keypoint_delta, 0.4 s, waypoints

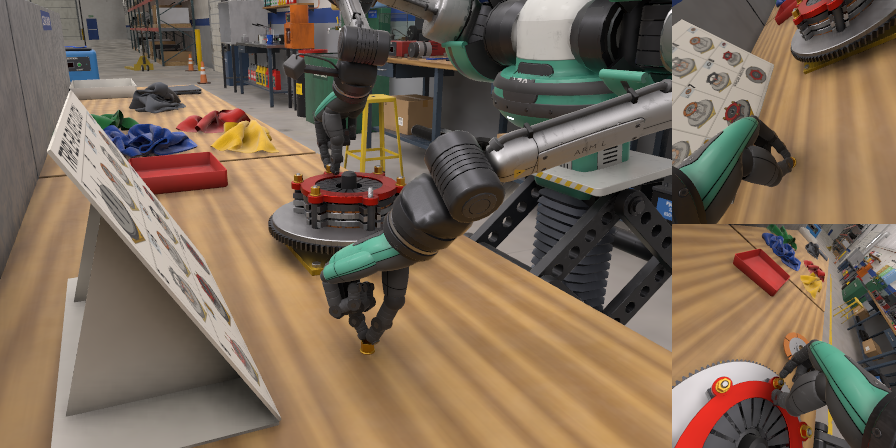R -10 224 968, 1 100 0, -36 1 93, 10, tips 15 29 125, 15 64 126, 6 44 75, -10 40 66, -22 39 59. L 33 319 562, -1 100 0, 80 1 -60, 0, tips 16 -41 122, 17 -54 123, 7 -45 62, -10 -43 56, -22 -42 51. Base. Camera 342, 0 32 95, 100 1 0

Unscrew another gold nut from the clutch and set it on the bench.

R499501499498499504502499496t500500500i500500500m500500500r500499500l500500501 L499501499t500493498i501507497r500500500l500500500 B500500500
